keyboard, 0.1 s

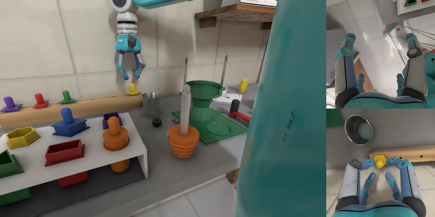R -112 116 523, -1 100 0, -89 0 45, 36, tips 0 -24 123, 25 0 123, 0 24 123, -25 0 123. L -342 -87 -31, 0 100 0, 56 0 83, 126, tips 0 73 123, 73 0 123, 0 -73 123, -73 0 123. Base. Head -56 25. Camera 241, 0 43 90, 100 0 0

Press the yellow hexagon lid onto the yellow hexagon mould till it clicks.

R> f1 w4 x1
